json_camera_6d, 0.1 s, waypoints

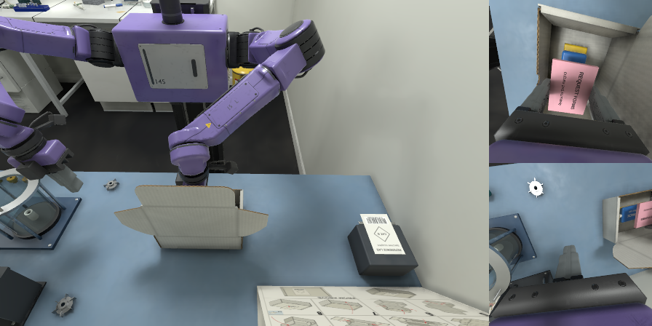R -413 54 574, 21 67 72, 98 -14 -15, 0. L -119 111 647, -2 68 73, 0 73 -68, 73. Base. Camera 655, 2 -68 -73
{"right": {"position": [-0.413, 0.054, 0.574], "rotation": [0.003, -0.733, 0.681, 0.978, -0.138, -0.153], "gripper": 0.000}, "left": {"position": [-0.119, 0.111, 0.647], "rotation": [1.000, 0.014, 0.009, -0.004, 0.733, -0.681], "gripper": 0.073}, "base": [0.000, 0.000, 0.000]}

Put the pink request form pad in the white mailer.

{"right": {"position": [-0.413, 0.054, 0.573], "rotation": [0.004, -0.734, 0.679, 0.980, -0.133, -0.150], "gripper": 0.000}, "left": {"position": [-0.120, 0.142, 0.680], "rotation": [1.000, 0.010, 0.011, 0.000, 0.728, -0.685], "gripper": 0.071}, "base": [0.000, 0.000, 0.000]}
